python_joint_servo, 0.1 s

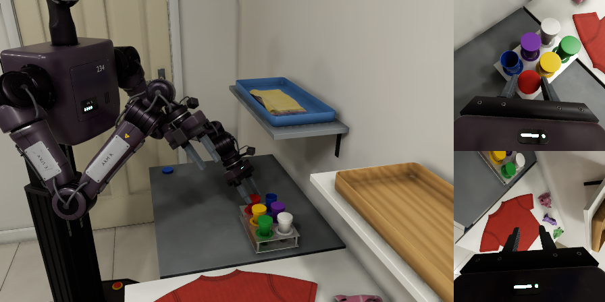R joints 27 3 -26 119 -2 -109 -64, 539 -75 367, 59 2 -81, 81 3 59, 40. L joints 5 24 -11 99 -37 -55 46, 567 209 105, 58 -11 -81, -18 -98 0, 49. Torso joints 810. Base. Camera 917 -860 797, -35 84 -42, 92 38 -1
right.servo_j([0.467, 0.048, -0.451, 2.083, -0.036, -1.902, -1.112])
right.gripper.move(0.040)
left.servo_j([0.092, 0.422, -0.190, 1.730, -0.647, -0.963, 0.809])
left.gripper.move(0.049)
torso.move(0.810)
base.move(0.000, 0.000, 0.000)

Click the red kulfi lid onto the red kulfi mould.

left.gripper.move(0.064)
